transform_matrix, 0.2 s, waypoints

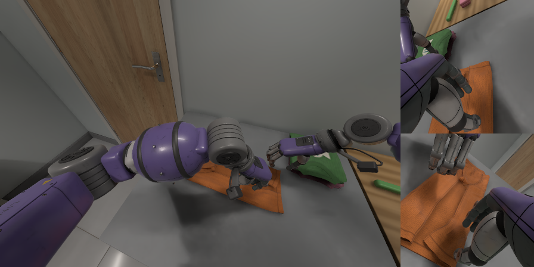R 350 -338 868, 0 0 -100, 51 86 0, 38, tips 15 20 124, 21 73 125, 4 73 125, -12 73 121. L 299 -180 887, 1 9 -100, 7 99 9, 40, tips 15 -20 124, 21 -74 125, 4 -76 125, -13 -76 122. Base. Head -11 47. Camera 174 -16 1283, 67 -14 -73, -20 -98 0
right matrix: -0.859 0.511 -0.002 0.350 0.511 0.859 -0.001 -0.338 0.002 -0.002 -1.000 0.868; gripper: 0.038; thumb: 0.015 0.020 0.124; index: 0.021 0.073 0.125; middle: 0.004 0.073 0.125; ring: -0.012 0.073 0.121
left matrix: -0.998 0.068 0.009 0.299 0.069 0.994 0.085 -0.180 -0.003 0.085 -0.996 0.887; gripper: 0.040; thumb: 0.015 -0.020 0.124; index: 0.021 -0.074 0.125; middle: 0.004 -0.076 0.125; ring: -0.013 -0.076 0.122
base: 0.000 0.000 0.000
head: -0.199 0.821

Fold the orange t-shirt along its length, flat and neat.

right matrix: -0.859 0.512 0.004 0.350 0.512 0.859 -0.001 -0.338 -0.003 0.001 -1.000 0.863; thumb: 0.015 0.021 0.124; index: 0.021 0.074 0.125; ring: -0.012 0.074 0.121
left matrix: -0.978 0.206 0.014 0.288 0.207 0.977 0.058 -0.210 -0.002 0.059 -0.998 0.878; thumb: 0.014 -0.020 0.124; index: 0.021 -0.075 0.125; middle: 0.004 -0.075 0.125; ring: -0.013 -0.075 0.122
head: -0.197 0.821
